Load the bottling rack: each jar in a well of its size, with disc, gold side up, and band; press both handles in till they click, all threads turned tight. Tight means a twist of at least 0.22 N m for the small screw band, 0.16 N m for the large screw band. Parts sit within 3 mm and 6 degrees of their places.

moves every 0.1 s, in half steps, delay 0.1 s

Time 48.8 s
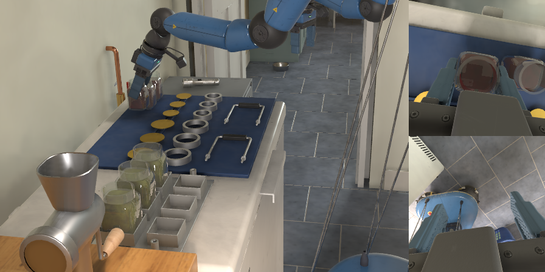C524 R578658781500600500561500580094e624608716 L445654674459591509522500598056e538601627

L542490400
L542494398
L544496400
L544496400
L544496400
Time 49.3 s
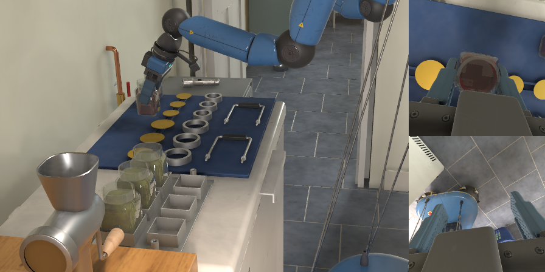C524 R578658781500600500561500580094e624608716 L456651648459591510523500597056e553610613

L544496400
L546496398
L544496398
L544496400
L544498400500498500500
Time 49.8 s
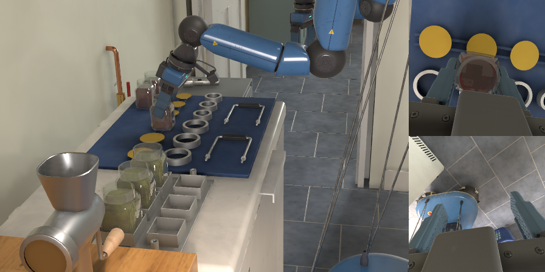C524 R578658781500600500561500580094e624608716 L468650620459591510523500597056e570613605

L542498398500496500500
L542496398498496500500
L540496398498496500500
L536498398500496500500
L530498395500494500500
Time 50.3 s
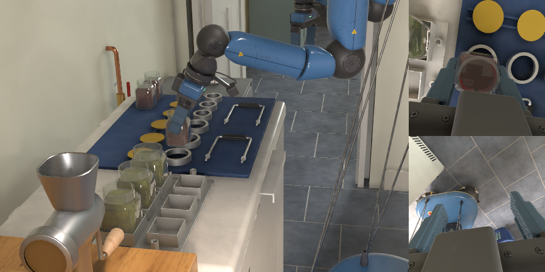C524 R578658781500600500561500580094e624608716 L479650592459591509521500598056e579614604

L524498393
L514498391498496500500
L502498390
L494498390
L488498391498500500500
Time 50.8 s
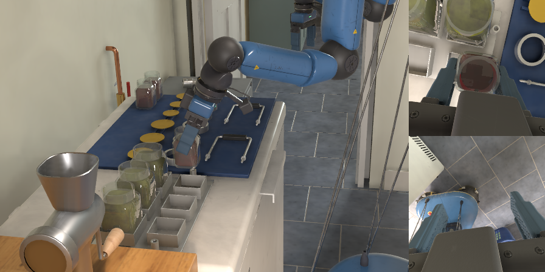C524 R579658781500600500561500580094e624608716 L484649562458590508518499598056e573614601

L484498391498502500500
L484498391
L484500393500502500500
L482504395
L481508401
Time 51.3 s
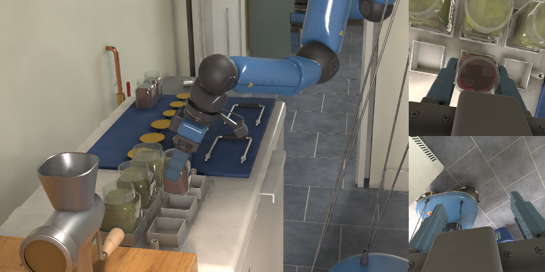C524 R578658781500600500561500580094e624608716 L480650532459591509520499598056e559610584

L485512413498502500500
L489510439
L494504464
L497500484
hold
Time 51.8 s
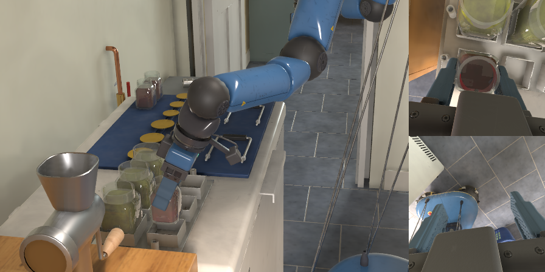C524 R578657781500600500561500580094e624608716 L476654512459591509521500598056e550602569

hold
hold
L502510502
L502522502
L502526500
